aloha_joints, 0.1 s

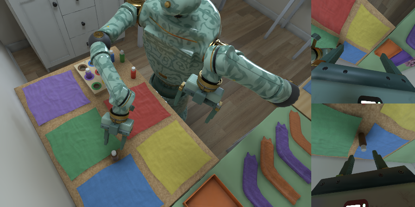R joints 109 -4 -90 61 -134 82 -154, 681 97 900, 49 18 -85, -34 94 1, 55. L joints 141 58 -87 112 -121 135 -169, 472 279 1083, 21 2 -98, -8 100 0, 110. Torso joints 179. Base. Camera 841 314 1636, -48 -23 -85, -58 81 11
[2.469, 1.011, -1.526, 1.951, -2.113, 2.356, -2.956, 1.00, 1.903, -0.075, -1.569, 1.057, -2.340, 1.429, -2.689, 0.50, 0.179, 0.000, 0.000, 0.000]

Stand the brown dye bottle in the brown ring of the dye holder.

[2.468, 1.011, -1.525, 1.951, -2.112, 2.356, -2.956, 1.00, 1.885, -0.153, -1.563, 0.907, -2.325, 1.384, -2.740, 0.50, 0.179, 0.000, 0.000, 0.000]
